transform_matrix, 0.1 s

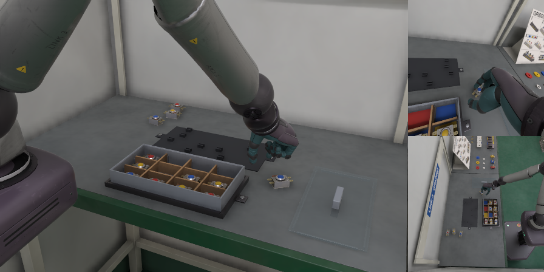R 445 -341 81, 20 28 -94, 82 -58 0, 18, tips 15 24 125, 15 70 126, 7 43 74, -10 40 66, -21 39 59. Camera -325 -510 501, 84 33 -43, 37 -93 0
matrix: 0.542 0.816 0.202 0.445 0.765 -0.578 0.284 -0.341 0.348 0.001 -0.937 0.081; gripper: 0.018; thumb: 0.015 0.024 0.125; index: 0.015 0.070 0.126; middle: 0.007 0.043 0.074; ring: -0.010 0.040 0.066; little: -0.021 0.039 0.059

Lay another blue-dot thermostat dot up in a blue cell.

matrix: 0.700 0.665 0.260 0.456 0.624 -0.747 0.231 -0.370 0.348 0.000 -0.937 0.076; index: 0.014 0.070 0.126
